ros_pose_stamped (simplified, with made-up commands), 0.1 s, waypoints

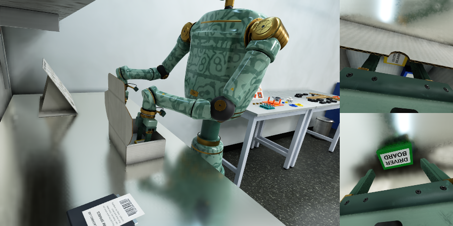R 400 -356 959, 13 0 -99, -8 100 -1, 110. L 396 10 929, 14 0 -99, -1 100 0, 67. Base. Camera 721 748 1353, -49 -81 -33, -87 49 10
right_pose: {position: {x: 0.3997, y: -0.3565, z: 0.9592}, orientation: {x: -0.043, y: 0.997, z: -0.001, w: 0.067}}
right_gripper: {position: 0.1097}
left_pose: {position: {x: 0.3964, y: 0.0102, z: 0.9289}, orientation: {x: -0.005, y: 0.998, z: 0.002, w: 0.069}}
left_gripper: {position: 0.0672}
base: {forward: 0.0000, left: 0.0000, turn_left: 0.000}

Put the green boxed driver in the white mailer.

right_pose: {position: {x: 0.3951, y: -0.3559, z: 0.9508}, orientation: {x: -0.043, y: 0.997, z: -0.001, w: 0.067}}
left_pose: {position: {x: 0.3958, y: 0.0103, z: 0.9295}, orientation: {x: -0.005, y: 0.997, z: -0.002, w: 0.073}}
base: {forward: 0.0002, left: -0.0002, turn_left: 0.000}
